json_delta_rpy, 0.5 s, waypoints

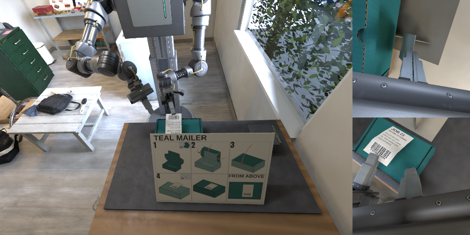R 573 3 188, 44 43 -79, 70 -72 0, 0. L 557 106 154, 96 24 -13, 14 -1 99, 0. Base. Camera 1108 172 731, -67 -7 -74, -2 100 -7

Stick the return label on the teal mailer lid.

{"right": {"position": {"x": 10.6, "y": 24.9, "z": -16.9}, "rotation": {"roll": -0.2, "pitch": -0.6, "yaw": 7.9}, "grip": 0.03}, "left": {"position": {"x": -2.4, "y": 1.6, "z": -26.9}, "rotation": {"roll": 0.0, "pitch": 1.4, "yaw": -0.1}}}
